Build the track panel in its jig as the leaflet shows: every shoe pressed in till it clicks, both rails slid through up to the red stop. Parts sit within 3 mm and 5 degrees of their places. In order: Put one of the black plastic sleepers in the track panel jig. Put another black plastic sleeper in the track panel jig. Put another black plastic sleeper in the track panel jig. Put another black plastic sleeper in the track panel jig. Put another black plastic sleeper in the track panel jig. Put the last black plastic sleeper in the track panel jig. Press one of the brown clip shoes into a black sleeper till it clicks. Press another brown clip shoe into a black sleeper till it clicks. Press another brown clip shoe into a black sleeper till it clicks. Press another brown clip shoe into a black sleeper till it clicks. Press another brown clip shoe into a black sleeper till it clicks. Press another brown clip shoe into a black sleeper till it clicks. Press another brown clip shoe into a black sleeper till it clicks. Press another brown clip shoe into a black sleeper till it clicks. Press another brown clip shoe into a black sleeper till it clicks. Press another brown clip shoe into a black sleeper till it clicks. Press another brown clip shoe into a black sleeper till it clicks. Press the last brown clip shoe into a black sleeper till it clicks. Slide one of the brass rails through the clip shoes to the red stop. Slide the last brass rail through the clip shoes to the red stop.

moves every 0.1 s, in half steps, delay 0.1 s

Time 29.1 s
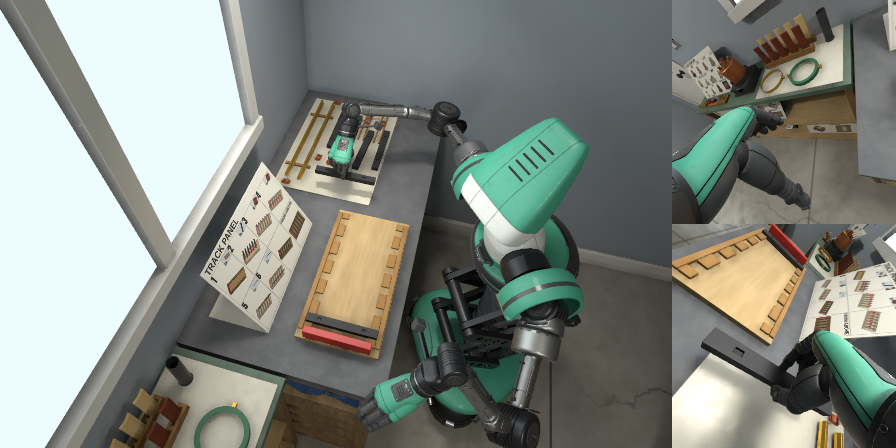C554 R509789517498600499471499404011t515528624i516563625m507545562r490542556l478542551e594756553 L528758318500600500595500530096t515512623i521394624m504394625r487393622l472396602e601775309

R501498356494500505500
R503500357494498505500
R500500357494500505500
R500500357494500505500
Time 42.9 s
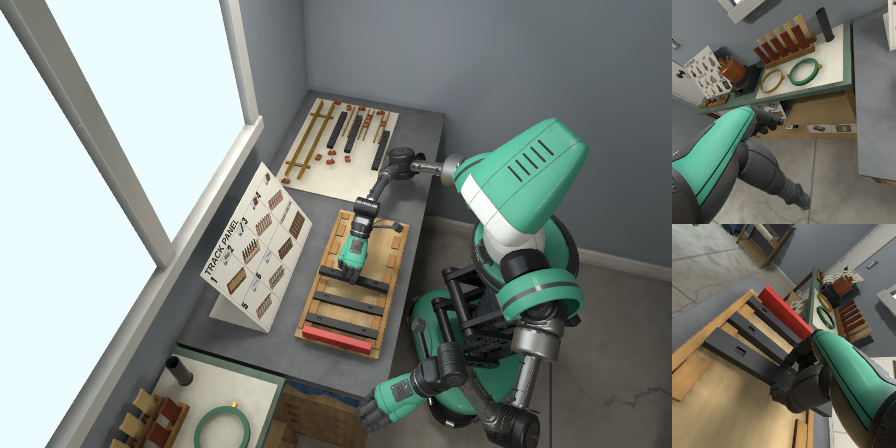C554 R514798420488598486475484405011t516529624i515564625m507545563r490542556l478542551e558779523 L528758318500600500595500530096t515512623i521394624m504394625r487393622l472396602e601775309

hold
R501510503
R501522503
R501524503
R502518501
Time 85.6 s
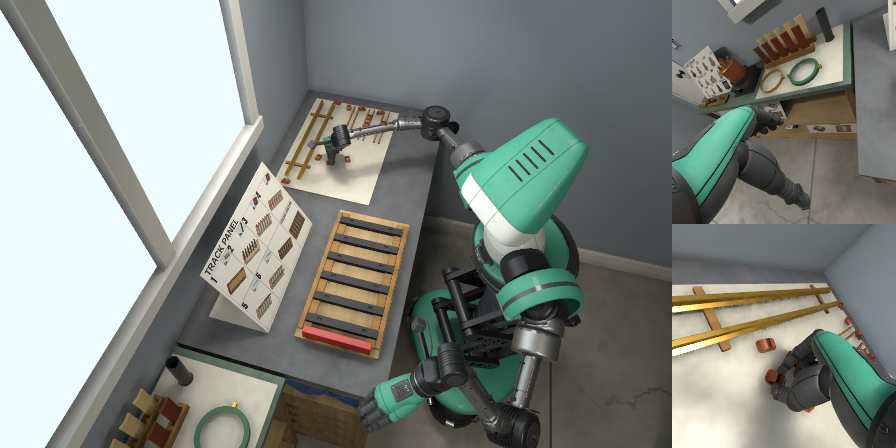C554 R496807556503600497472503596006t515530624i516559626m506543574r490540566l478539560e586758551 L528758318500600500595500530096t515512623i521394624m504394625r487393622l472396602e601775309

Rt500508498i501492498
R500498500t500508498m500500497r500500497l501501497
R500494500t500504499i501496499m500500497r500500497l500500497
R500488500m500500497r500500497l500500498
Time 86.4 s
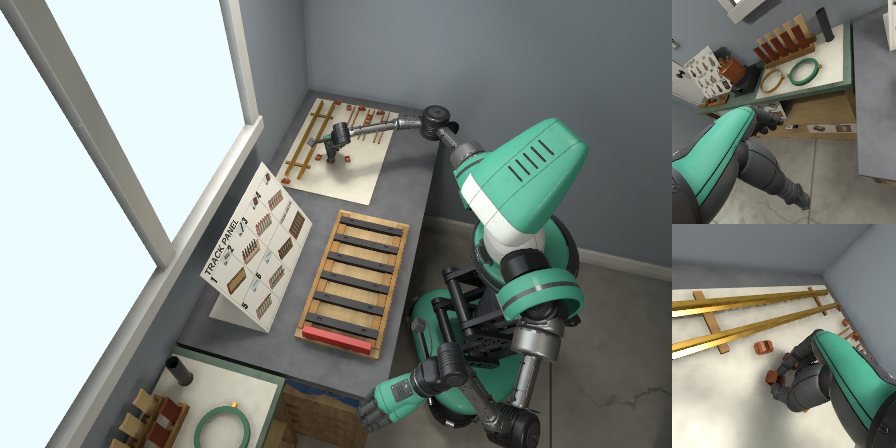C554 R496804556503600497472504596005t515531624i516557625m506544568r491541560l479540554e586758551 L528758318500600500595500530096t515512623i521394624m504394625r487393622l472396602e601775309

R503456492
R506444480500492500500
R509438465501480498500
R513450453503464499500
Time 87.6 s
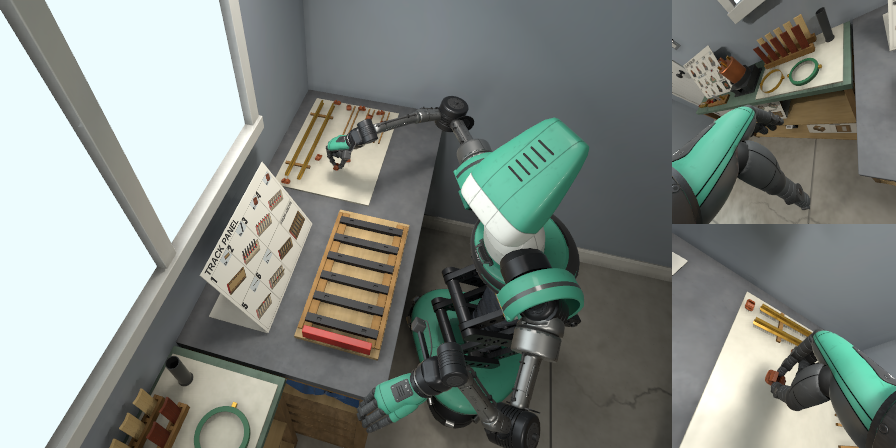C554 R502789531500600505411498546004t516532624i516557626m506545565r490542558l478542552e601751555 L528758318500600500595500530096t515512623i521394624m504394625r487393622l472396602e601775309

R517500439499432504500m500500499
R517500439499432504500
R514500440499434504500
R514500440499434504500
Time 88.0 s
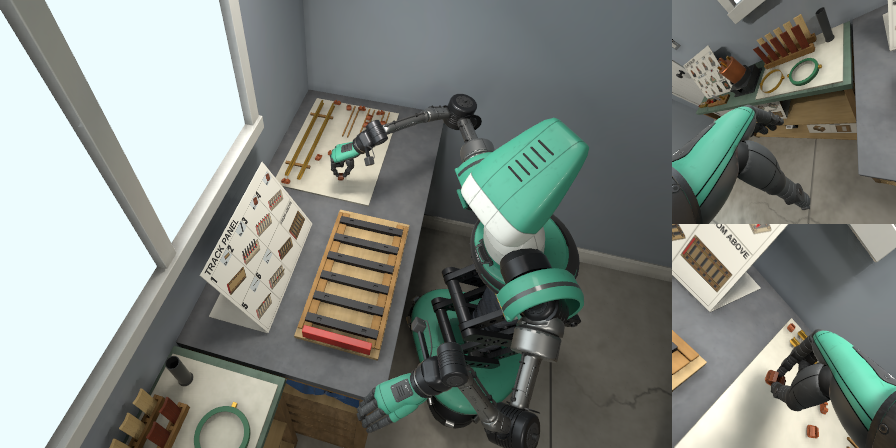C554 R505789519495600505400495501004t515532624i516556625m506545563r490543556l478541551e607750556 L528758318500600500595500530096t515512623i521394624m504394625r487393622l472396602e601775309

R516500441499434504500
R516500441499434504500
R516500441497434505500
R514500440495432504500
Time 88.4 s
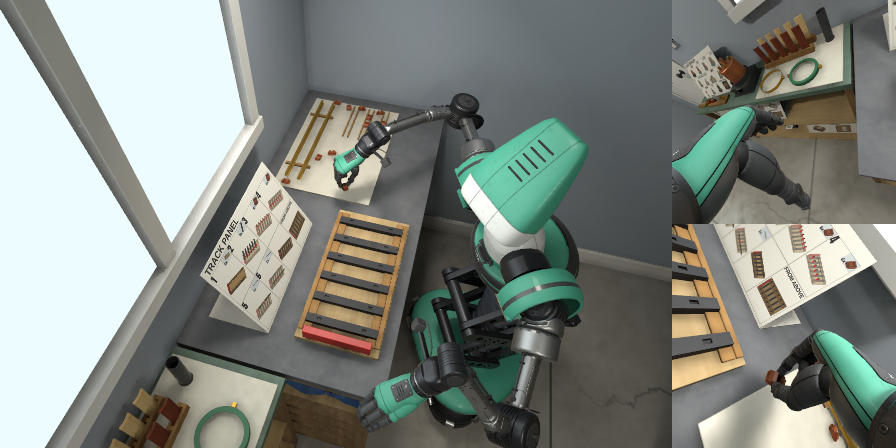C554 R508789506491600502410492457004t515532624i516556625m506545563r490543556l478541551e609749556 L528758318500600500595500530096t515512623i521394624m504394625r487393622l472396602e601775309

R514500440495432504500
R514500440496432502500
R513500441496434502500
R513510441496440502500
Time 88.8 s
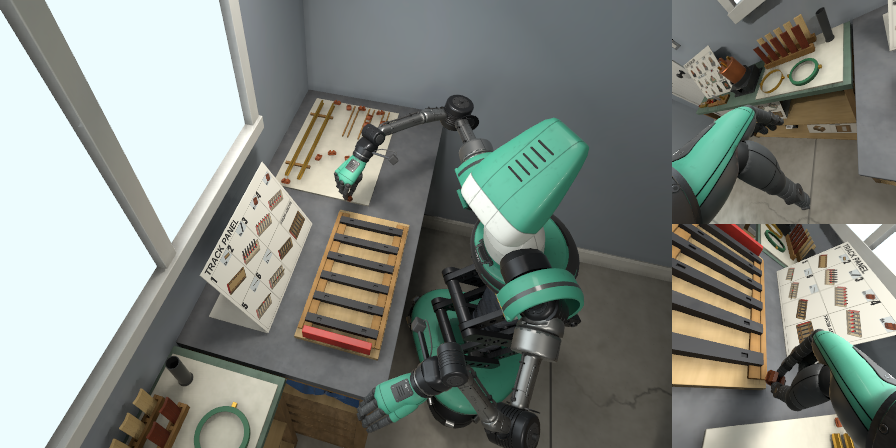C554 R511789494489599495440489421004t515532624i516556625m506545563r490543556l478541551e603751555 L528758318500600500595500530096t515512623i521394624m504394625r487393622l472396602e601775309

R512528443496452502500
R512538455499470502500
R509538470
R506526485500496500500
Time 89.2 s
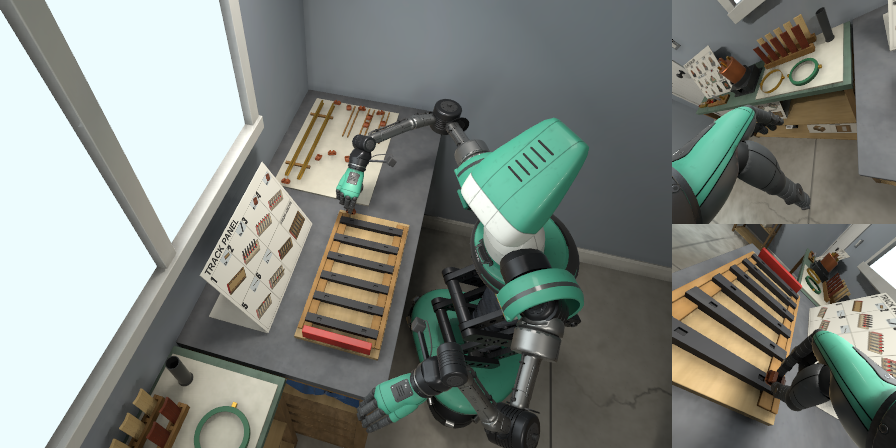C554 R514794483490599489470486406004t515532624i516556625m506545563r490543556l478541551e595754554 L528758318500600500595500530096t515512623i521394624m504394625r487393622l472396602e601775309

R503512492
hold
hold
hold
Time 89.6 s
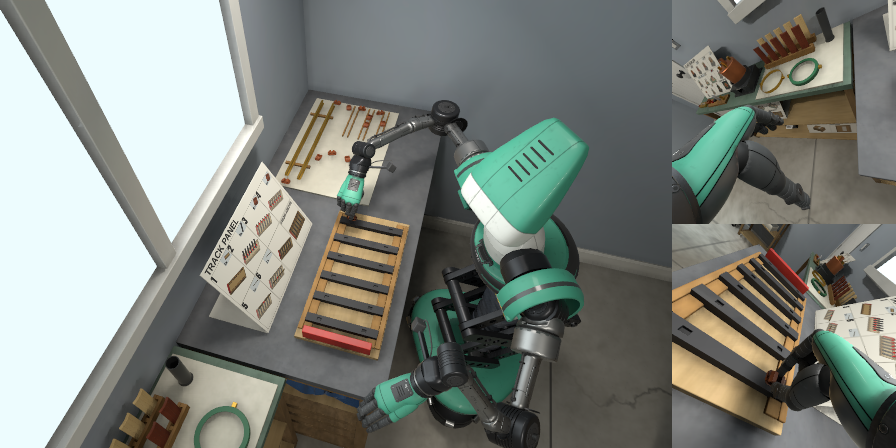C554 R514797480490599489472486405004t515532624i516556625m506545563r490543556l478541551e594754553 L528758318500600500595500530096t515512623i521394624m504394625r487393622l472396602e601775309

R498510499497500493500
R495520497495500489500
R496520495497500491500
R498512499
R505504503
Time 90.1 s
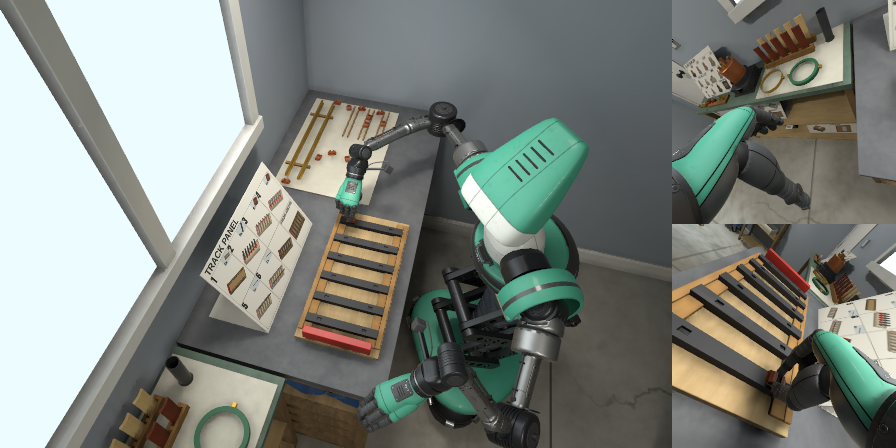C554 R514800480495599487471486405004t515532624i516556625m506545563r490543556l478541551e592756553 L528758318500600500595500530096t515512623i521394624m504394625r487393622l472396602e601775309

R508506506501500498500
R503508502507500490500t503511497r500500499
R495508497512502482500
R493508495513502485500
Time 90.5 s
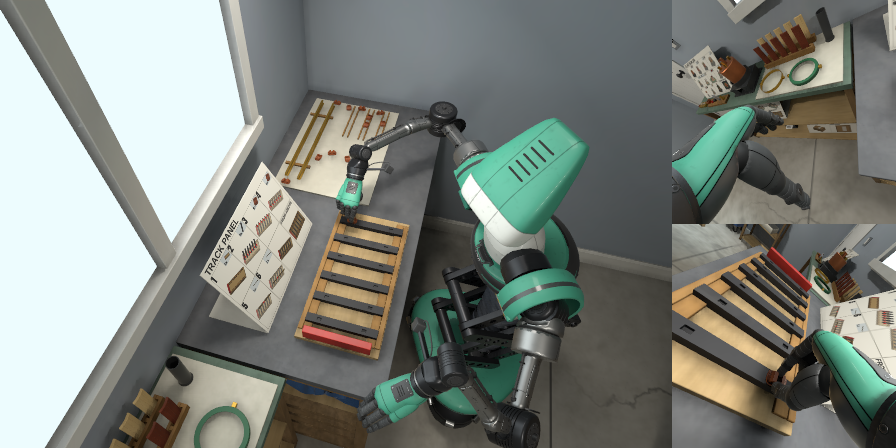C554 R515801480498599488471488405003t515533624i516557625m506545563r490543556l478541551e591756553 L529758318500600500595500530096t515512623i521394624m504394625r487393622l472396602e601775308

R493510495510500492500
R497514498
R498518499
R498518499
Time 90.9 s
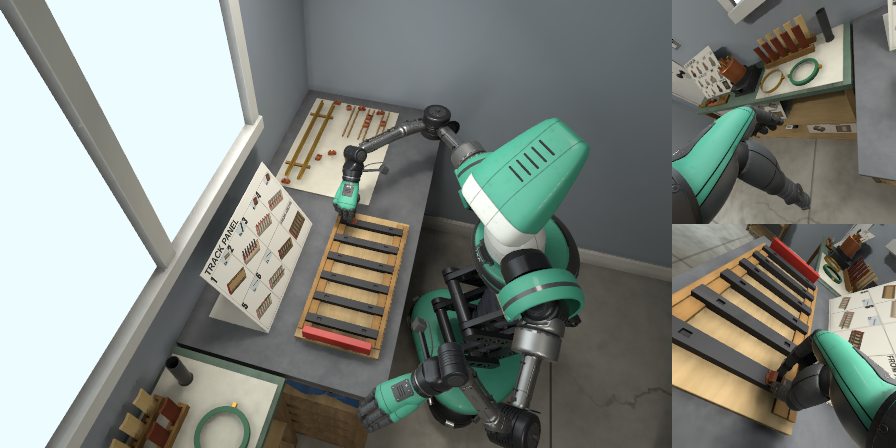C554 R514801480505600495470496405003t516532624i517556625m506545563r490543556l478541551e586757551 L529758318500600500595500530096t515512623i521394624m504394625r487393622l472396602e601775309

R500520500i501492498
hold
R499520502t500511497i501491497
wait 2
R499514502t500506499i501496499
R499508502t500501500i500500501
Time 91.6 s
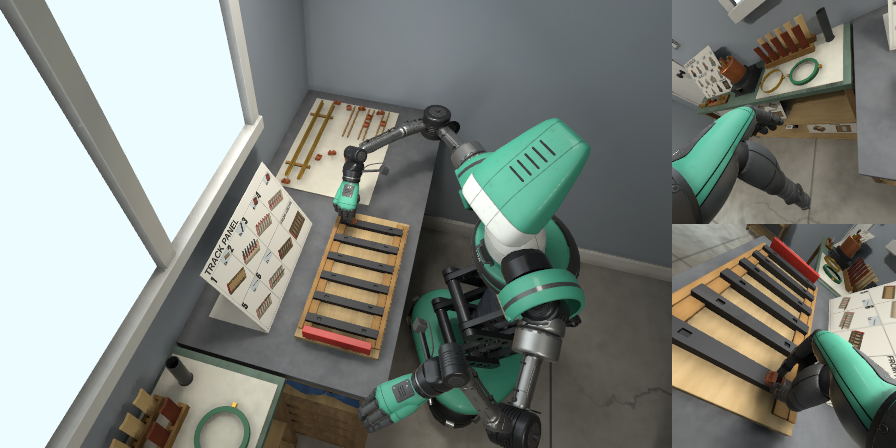C554 R514802479504600494470496405004t516531624i516555625m506545563r490543556l478541551e586757551 L529758318500600500595500530096t515512623i521394624m504394625r487393622l472396602e601775309

R499506502t500499500i500501500
R499504502t500498500i500502500
R499502502t500498500i500503500
R499500502t500497500i499503500
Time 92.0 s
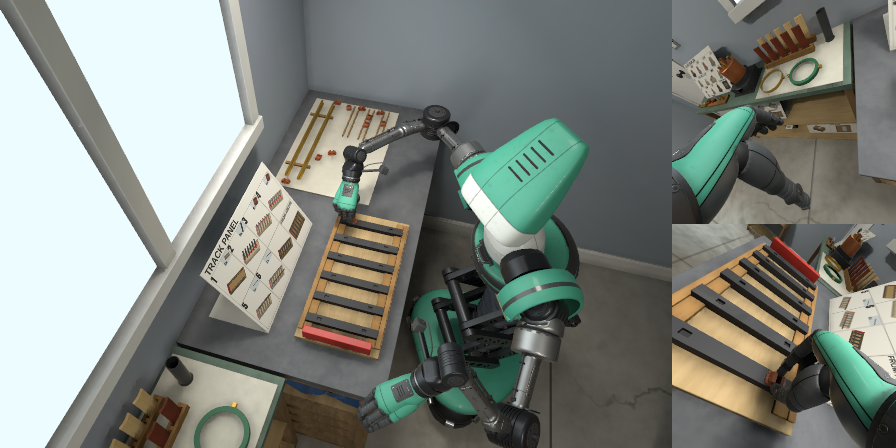C554 R514801480505600495470497405006t516530624i517556625m506545563r490543556l478541551e586757551 L529758318500600500595500530096t515512623i521394624m504394625r487393622l472396602e601775308

R499492502t500492500i499512500m500498503r500500503l500500502
R498480503t499491500i498514500m500499504r500499504l500499503
R498462506t499496500i499510500m500499507r500498507l501498506
R498450513500504500500t499501500i499502500
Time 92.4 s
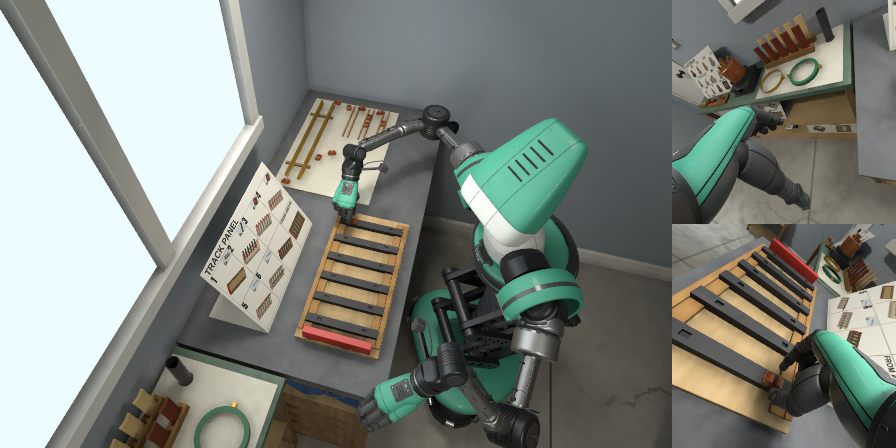C554 R513799480505600495470497405019t516522624i515569625m506544566r490542559l478541553e586757551 L528758318500600500595500530096t515512623i521394624m504394625r487393622l472396602e601775309

R495448533500520500500t500504500i500498500r500501503l500500503
R491458552500538500500t500503500m500500502r500500502l500500502
R489474565499556502500m500500502r500500502
R489490570499564502500m500500502
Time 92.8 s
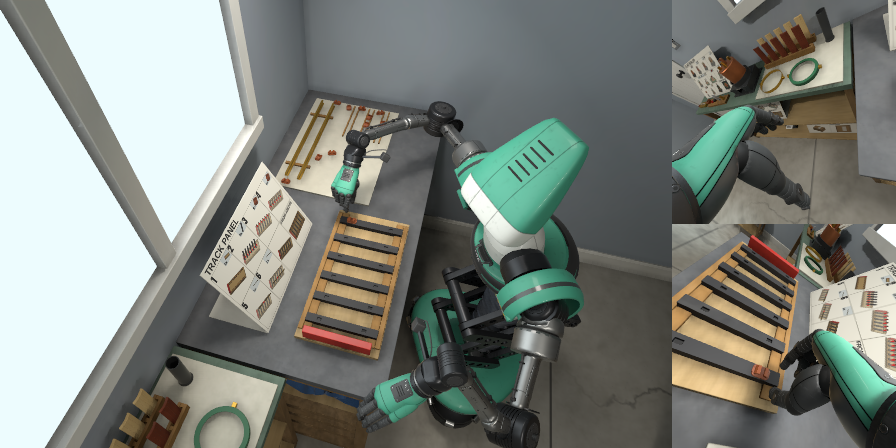C554 R512790488504600494453496412016t515525624i515569625m506543571r490541564l478540558e590755552 L528758318500600500595500530096t515512623i521394624m504394625r487393622l472396602e601775309

R489500573499568502500m500500502l501500501
R489500570499570502500m500500502r500499501e561486513
R489500570499570504500m500500502e558490508
R489498570501570503500l500500501e547494505
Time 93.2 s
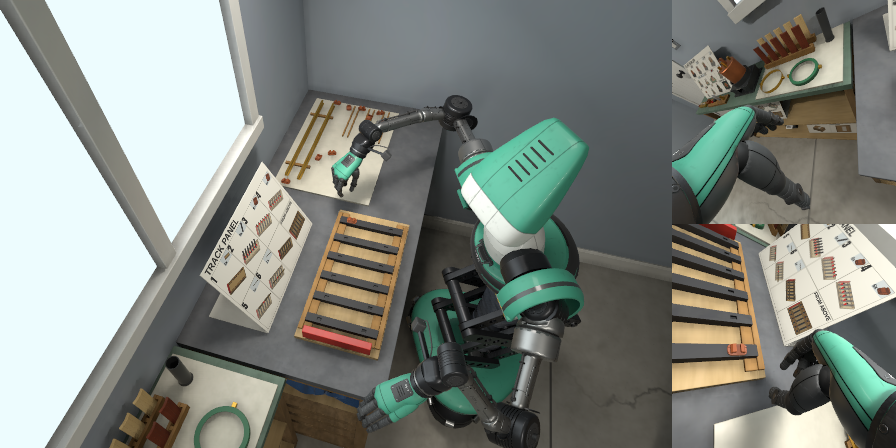C554 R510789502499600492418495443016t515525624i515568625m507543573r490540566l479539559e603751555 L528758318500600500595500530096t515512623i521394624m504394625r487393622l472396602e601775309

R489500570501570503500
R488500571501570503500
R489500570501568503500
R488500571502570501500
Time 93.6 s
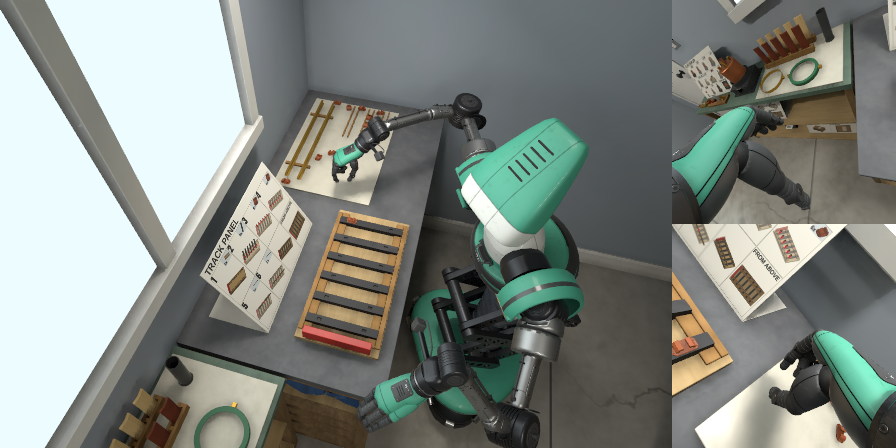C554 R507789516494600494401493488016t515525624i515568625m507543574r490540566l479539560e611749556 L528758318500600500595500530096t515512623i521394624m504394625r487393622l472396602e601775308

R487500569502570501500
R487500569502570501500
R487500569502570501500
R487500569503570499500
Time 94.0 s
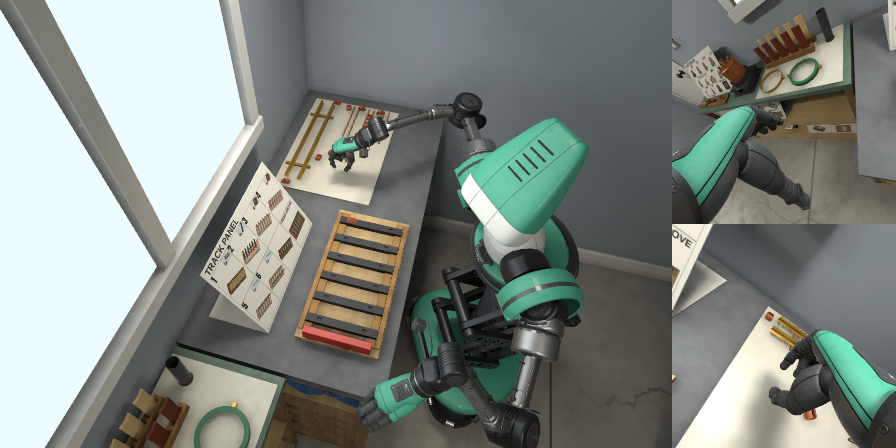C554 R505789531491600499407492536016t515525624i515568625m507543574r490540566l479539560e611749556 L528758318500600500595500530096t515512623i521394624m504394625r487393622l472396602e601775308

R486500570503570499500
R486500570503570499500
R486502570503570499500
R487502569504570498500
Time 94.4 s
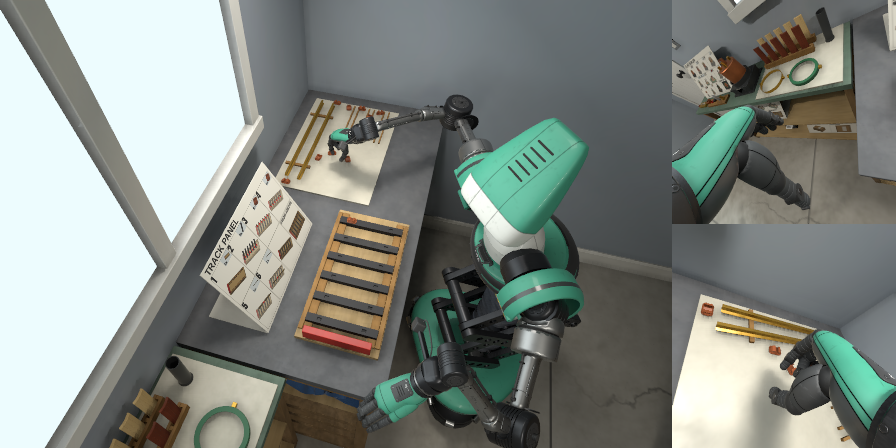C554 R502789545491600504434491575016t515525624i515568625m507543574r490540566l479539560e604750555 L528758318500600500595500530096t515512623i521394624m504394625r487393622l472396602e601775308

R485502568502570497500
R485504568502570497500
R488516564502560497500
R489526558502548497500
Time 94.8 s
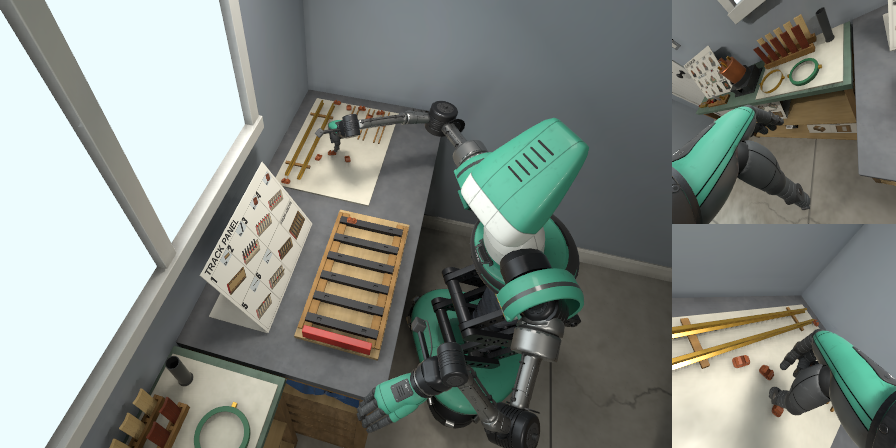C554 R499790559495599509476490597016t515525624i515568625m507543574r490540566l479539560e591755553 L528758318500600500595500530096t515512623i521394624m504394625r487393622l472396602e601775308

R492532543501530498500
R495530525
R498520511
R501508503
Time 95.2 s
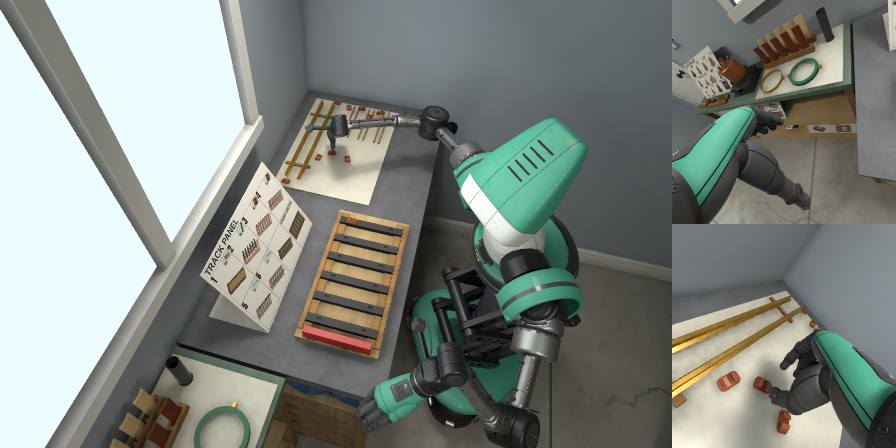C554 R498795567498599510494490599016t515525624i515568625m507543574r490540566l479539560e585757550 L528758318500600500595500530096t515512623i521394624m504394625r487393622l472396602e601775308

hold
hold
R499514502493500495500
R498528506487502494500e492496497
R498538506484502492500
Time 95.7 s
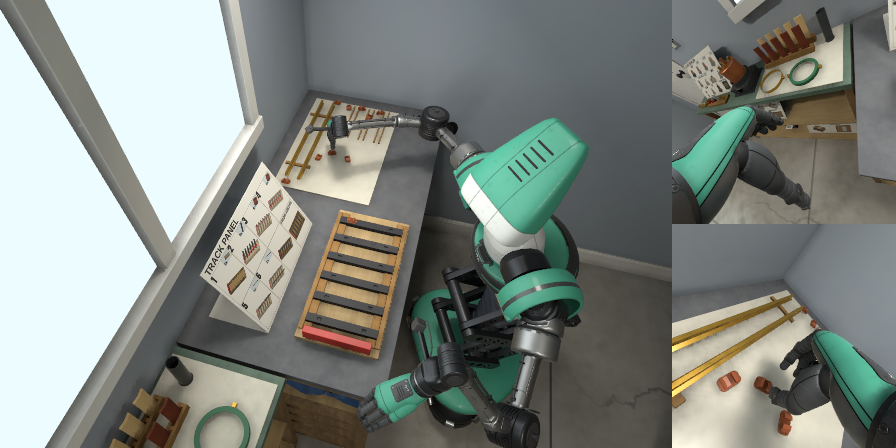C554 R498797567499600509493491599016t515525624i515568625m507543574r490540566l479539560e585758550 L528758318500600500595500530096t515512623i521394624m504394625r487393622l472396602e601775308

R498536506484502492500
R501534503490500493500
R502528501
R502520501
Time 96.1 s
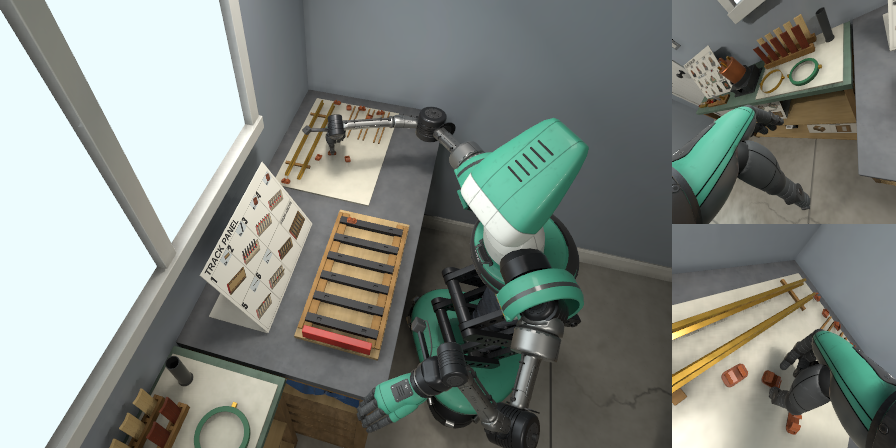C554 R498804568504600499495501600016t515525624i515568625m507543574r490540566l479539560e583758549 L528758318500600500595500530096t515512623i521394624m504394625r487393622l472396602e601775308

R500512500
hold
hold
hold
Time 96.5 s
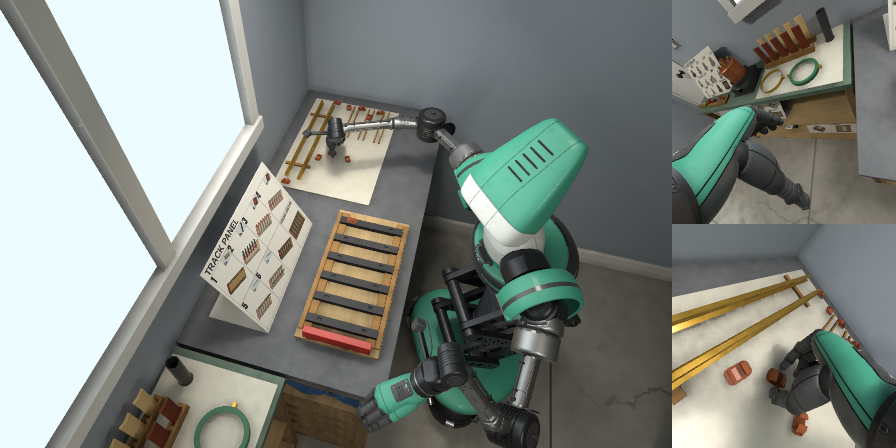C554 R498807568504600499494501600016t515525624i515568625m507543574r490540566l479539560e583759549 L528758318500600500595500530096t515512623i521394624m504394625r487393622l472396602e601775308

Rt500503500i500498500
Rt500505500i500495500
hold
Rt499504500i500495500
Rt500504500i501495500
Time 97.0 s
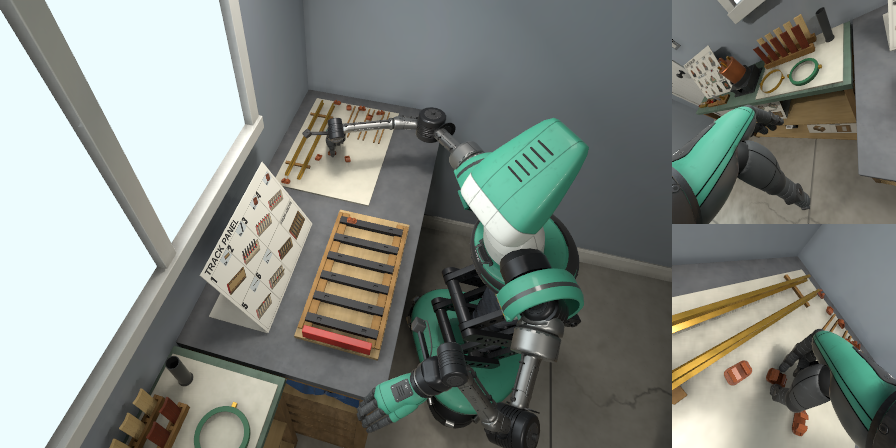C554 R498807568504600499494501600009t515530624i515564625m507543574r490540566l479539560e583759549 L528758318500600500595500530096t515512623i521394624m504394625r487393622l472396602e601775308

Rt500504500i501495500
Rt500505500i500499500
R502496501t500503499i500496499
R502492501t501507498i501492498m500500498r500501498l500500498
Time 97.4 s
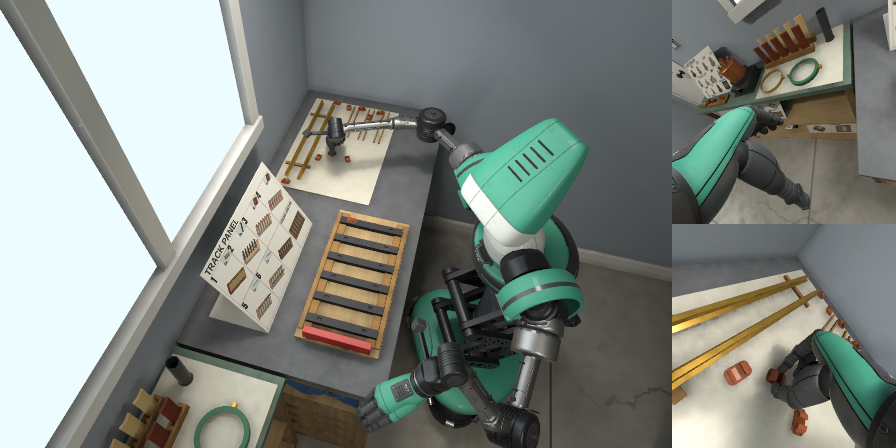C554 R498807568504600499494501600005t515532625i516562626m507543574r490540566l479539560e583759549 L528758318500600500595500530096t515512623i521394624m504394625r487393622l472396602e601775309

R500486500m500500497r500500497
R500482500t500508498i501492498m500500497r500500497l501500497
R500476500t500505499i500495499m500500497r500500497
R501472498m500500497r500500497l501501498
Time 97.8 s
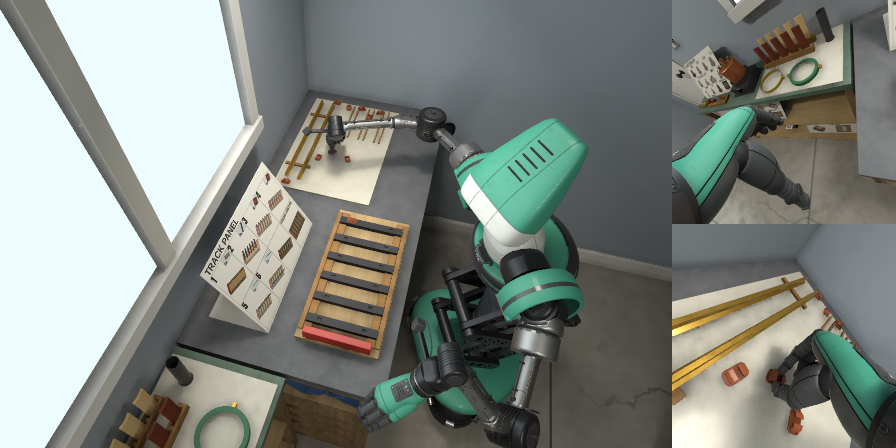C554 R498804568504600499494501600003t515534624i516559625m507543571r490540563l479539557e583758549 L528758318500600500595500530096t515512623i521394624m504394625r487393622l472396602e601775308

R502460494m500500497l500500498
R502450487500498500500r500501498l500500498
R504440469500486500500
R505440450501472498500
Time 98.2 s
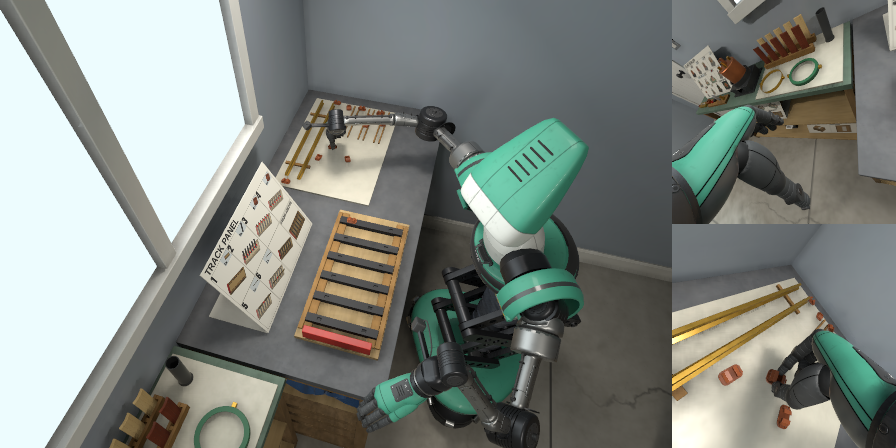C554 R498796566504600499493501600003t515533624i516559626m507543568r490541560l479540555e583757549 L528758318500600500595500530096t515512623i521394624m504394625r487393622l472396602e601775308

R509460434503456499500
R509484424504442501500t501507498i501494498m500501499l500501499
R511498420503434502500t501506498i501495498
R510500417502432501500t501507498i501494498m500501498r500501499
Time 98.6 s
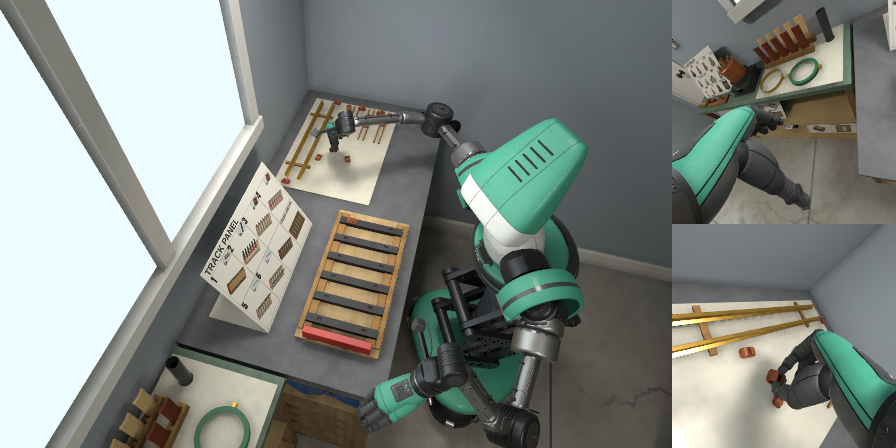C554 R499789553504600503461499592003t515534624i516559626m507544567r490541560l479540554e588755551 L528758318500600500595500530096t515512623i521394624m504394625r487393622l472396602e601775308

R510500417502434501500t501508498i501493498m500500498r500501498l500501499
R509500416502434501500t501509497i501491497m500500497l500501498
R510500417502434501500t501510497i502490497r499501498
R510500417502432504500t501511496i502489496r499501498
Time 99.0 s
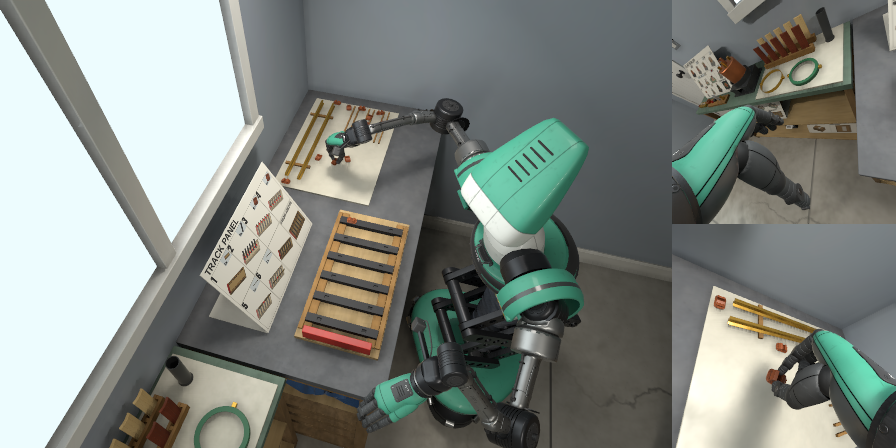C554 R501789536501600506424497565003t515534624i516559625m507544565r490542558l478541552e596753554 L528758318500600500595500530096t515512623i521394624m504394625r487393622l472396602e601775309

R510500417502432504500t501511497m500501499l500500499
R510500417501432503500
R512500419501434503500
R510500417498434503500
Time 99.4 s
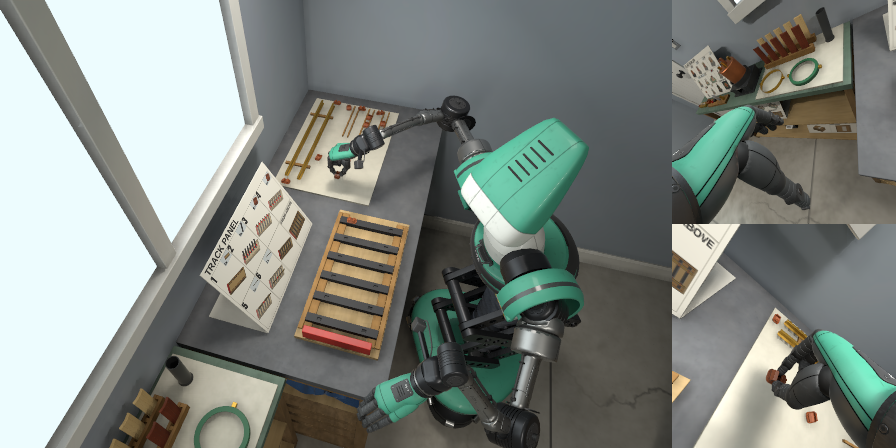C554 R503789520496600507403495524003t515534624i516558625m507545563r490543556l478542551e601751555 L528758318500600500595500530096t515512623i521394624m504394625r487393622l472396602e601775308

R509500419498434503500
R509500419498432503500
R509500419499432504500
R509500419498432503500
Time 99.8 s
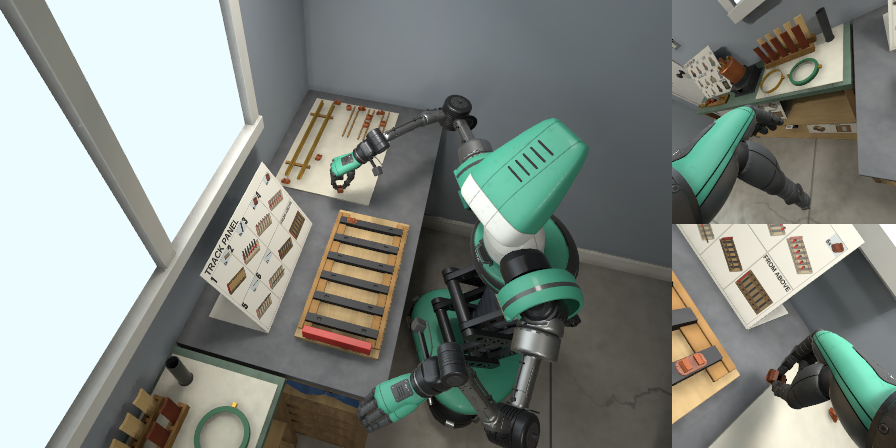C554 R505789503491600504403493478003t515534624i516558625m507545563r490543556l478542551e603750555 L528758318500600500595500530096t515512623i521394624m504394625r487393622l472396602e601775308

R509500419498432503500
R509500419495434504500
R509500419495434504500
R508500421496434502500
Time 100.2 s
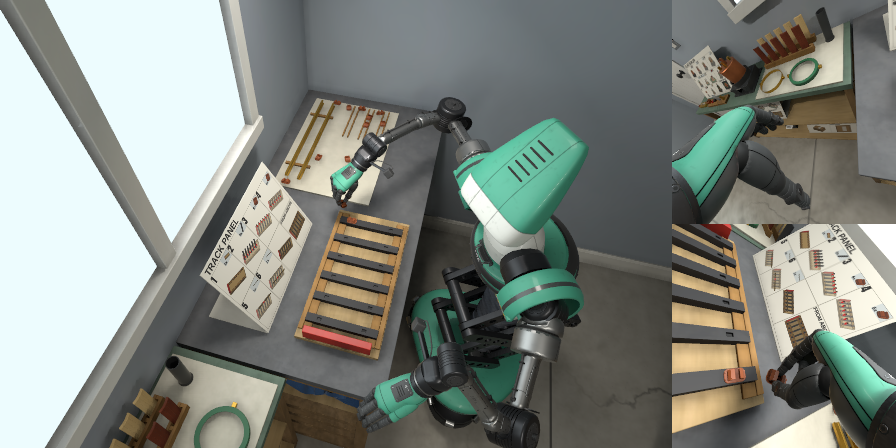C554 R507789487488599498423490437003t515534624i516558625m507545563r490543556l478542551e598752554 L528758318500600500595500530096t515512623i521394624m504394625r487393622l472396602e601775308

R508500421496432502500e439514483
R508502421496436502500e436514476
R506516427498448503500
R508538435497462501500
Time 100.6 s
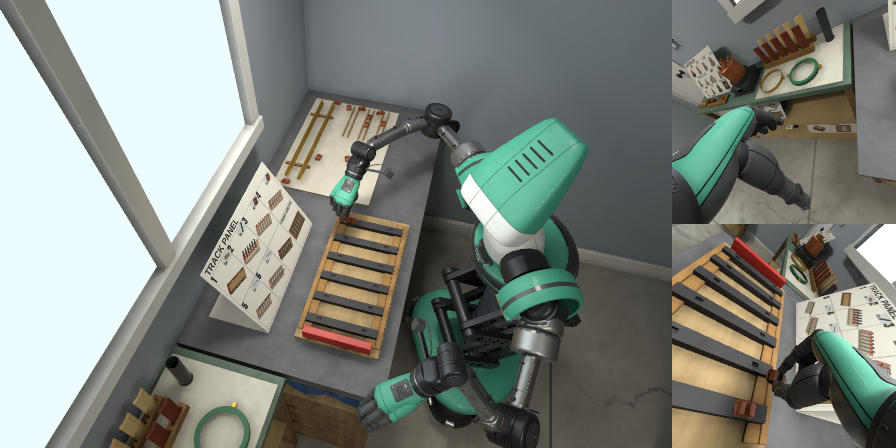C554 R508790471489599491459487410003t515534624i516558625m507545563r490543556l478542551e587755551 L528758318500600500595500530096t515512623i521394624m504394625r487393622l472396602e601775309

R504542455497478501500
R504534473
R501518491t502507498i501494498m500500499
R502506497t501504499i500497499m500499501l501500501
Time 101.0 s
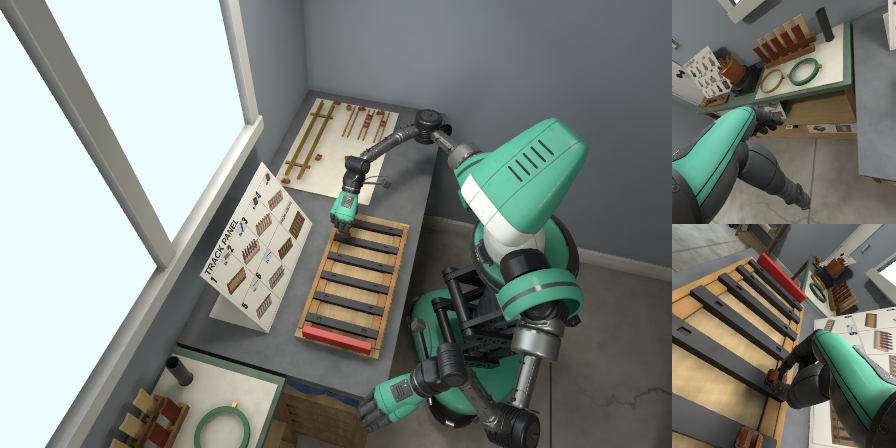C554 R509797462490599488472486405003t515534624i516558625m507545563r490543556l478542551e580759548 L528758318500600500595500530096t515512623i521394624m504394625r487393622l472396602e601775309

Rm500499502r500499501
Ri500496499r500499502l501499502
Rm499500502r500499502
R499504502
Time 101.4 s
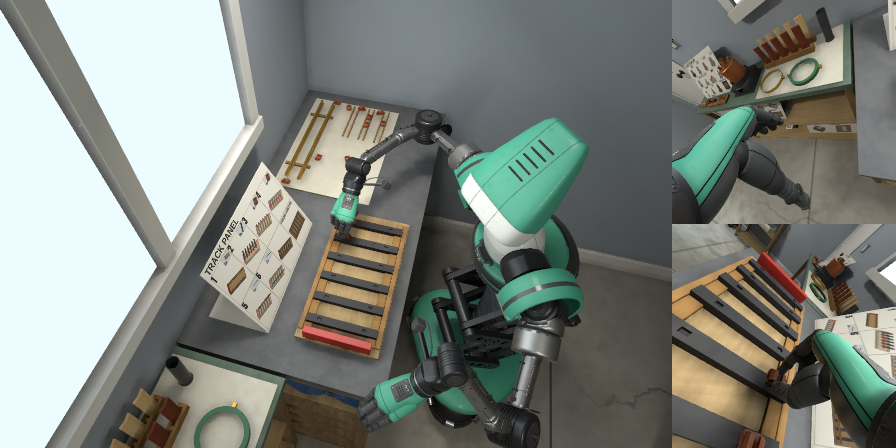C554 R509798462490599488471486405003t516534624i516559625m507544565r490542558l479541553e580759548 L528758318500600500595500530096t515512623i521394624m504394625r487393622l472396602e601775309

R499514502502500501500
R501518503
R502514501
R503506502
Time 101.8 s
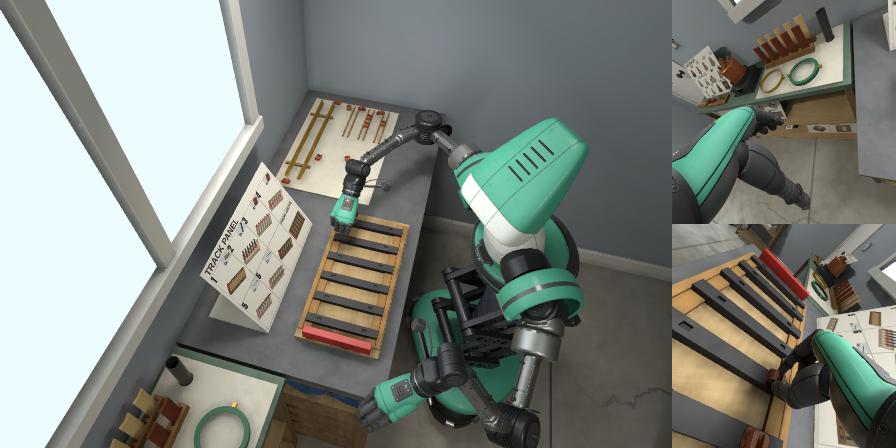C554 R509800462490599489472486405003t516534624i516560625m506544566r490542559l479541553e580760548 L528758318500600500595500530096t515512623i521394624m504394625r487393622l472396602e601775309

R507504505
R505506503505500493500t501505498i501494498
R498506499511500483500t500506498i501492498
R493506495514500480500m500500499r500501499
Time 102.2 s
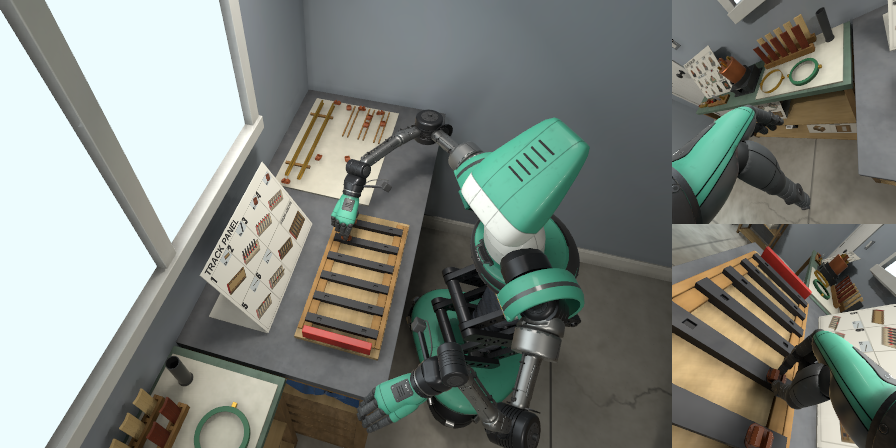C554 R510801463492599490471489405002t515535624i516560625m506544566r490542559l479541553e580760548 L529758318500600500595500530096t515512623i521394624m504394625r487393622l472396602e601775309

R493508495511502488500l500501499
R497512498t501507498i502492497m500500498r500501498
R498514499503500499500t501509498i501492497l500501499
R497518501t501510497i501491497l500500499
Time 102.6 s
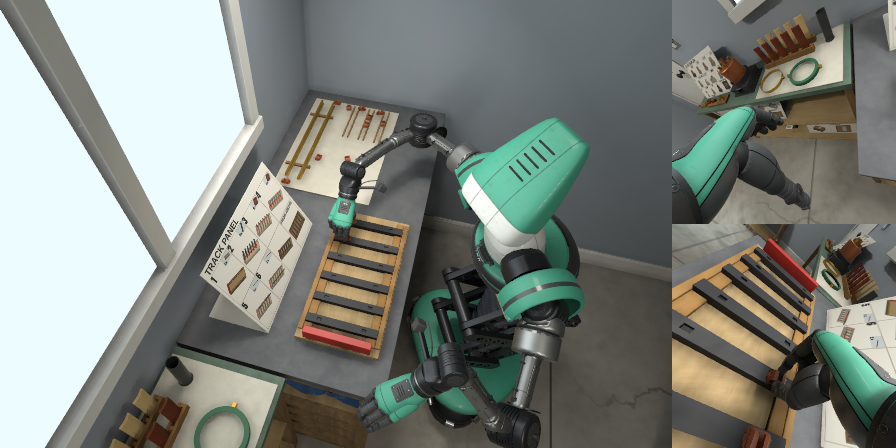C554 R509801462499600496470496405003t515534624i516558625m506545564r490543557l478542552e575761545 L529758318500600500595500530096t515512623i521394624m504394625r487393622l472396602e601775309

R497518501t501511497i501490497m500501499r500500499
R499518502
hold
hold
R499512502t501505499i501495499
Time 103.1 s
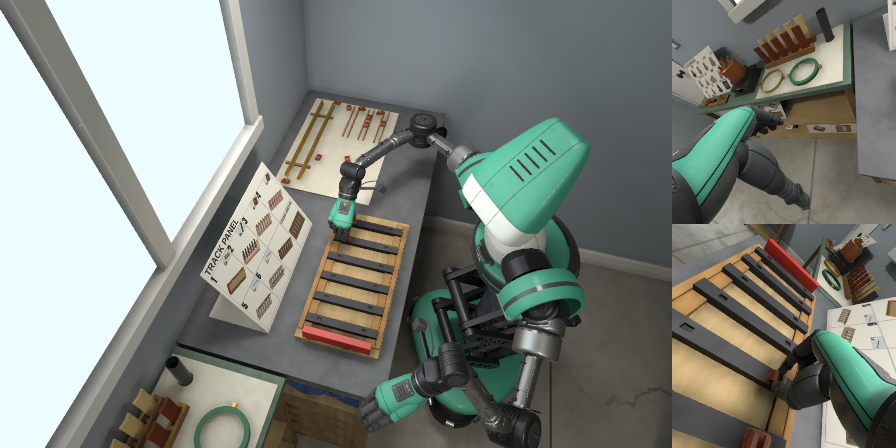C554 R509802462499600496470496405003t516534624i516558625m506545563r490543556l478541551e575761544 L529758318500600500595500530096t515512623i521394624m504394625r487393622l472396602e601775309

R499506502t500499500i500499500
R499504502i500501500
R499502502t500498500i500502500
R499500502t500498500i500503500
R499498502t500497500i499503500
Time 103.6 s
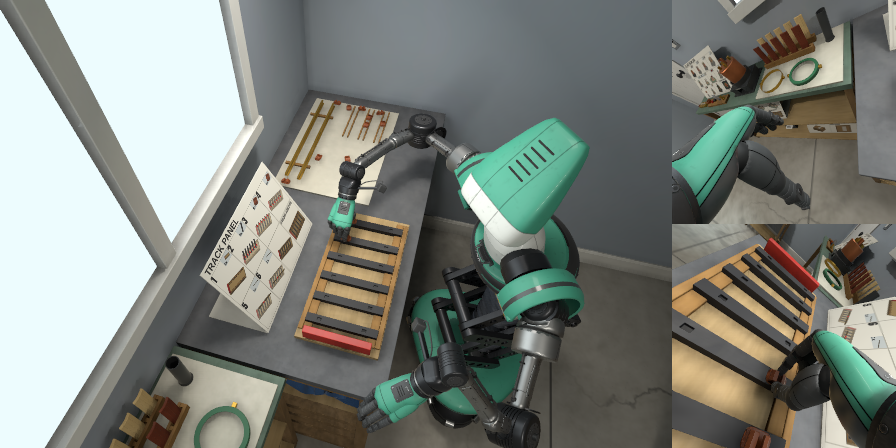C554 R509802462500600497470497405005t516532624i516559625m506545563r490543556l478541551e574761544 L529758318500600500595500530096t515512623i521394624m504394625r487393622l472396602e601775308

R499490502t500492500i499509500m500498503r500499502l500499501
R501478503i499510500m500499504r500498506l501498505
R501462506t499496500i499506500m500499507l500499504
R504452515500502500500i500501500r500499503l501499502
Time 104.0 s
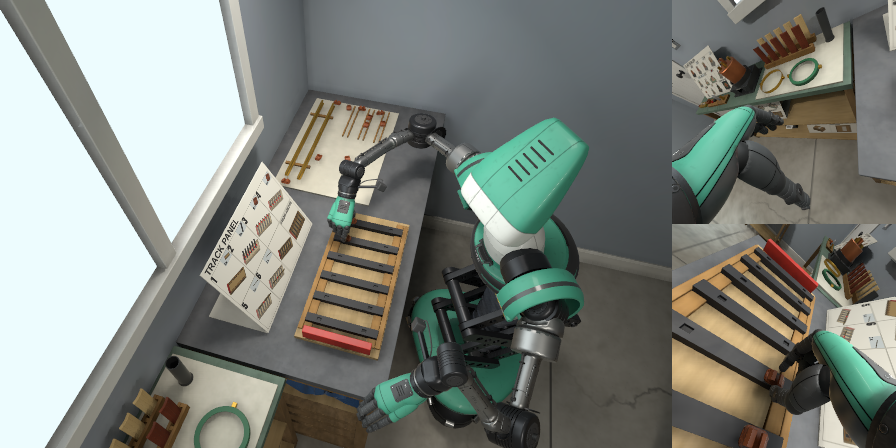C554 R509800463500600497470497405015t516526624i515567625m506544566r490541559l478540553e574761544 L528758318500600500595500530096t515512623i521394624m504394625r487393622l472396602e601775309

R508452544500512500500m500500502r500500502l500500502
R514458579500522500500m500500502r500500502
R518474612500534500500m500500502
R521490628500540500500r500500502l501500502
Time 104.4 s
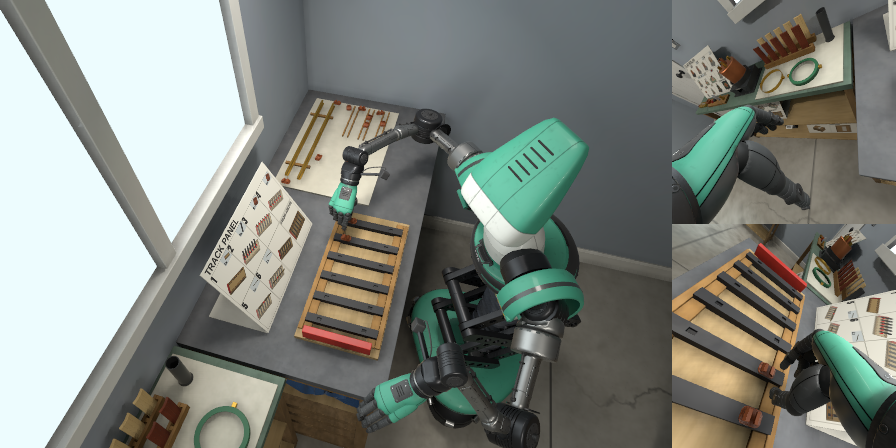C554 R510791471499600497463497407017t515525624i515569625m506544570r490541563l478539557e581757548 L528758318500600500595500530096t515512623i521394624m504394625r487393622l472396602e601775309

R524500635498544499500m500500502r500500502
R523500637498544499500m500500502r500500502e614470524
R523500637500546500500m500500502l500500501e607476513
R523500637500546500500e599482504
